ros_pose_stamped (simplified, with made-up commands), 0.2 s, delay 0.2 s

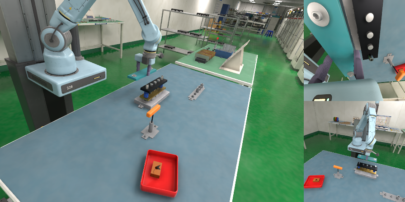R 473 221 152, 1 -1 -100, 100 0 1, 56. Base. Camera 900 -495 486, -40 76 -52, 84 53 13
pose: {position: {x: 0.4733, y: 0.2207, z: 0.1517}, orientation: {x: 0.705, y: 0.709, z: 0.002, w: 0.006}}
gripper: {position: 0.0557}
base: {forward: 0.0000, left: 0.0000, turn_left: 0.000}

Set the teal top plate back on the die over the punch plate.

pose: {position: {x: 0.5423, y: 0.2399, z: 0.1584}, orientation: {x: 0.706, y: 0.708, z: 0.001, w: 0.004}}
gripper: {position: 0.0458}
base: {forward: 0.0000, left: 0.0001, turn_left: 0.000}
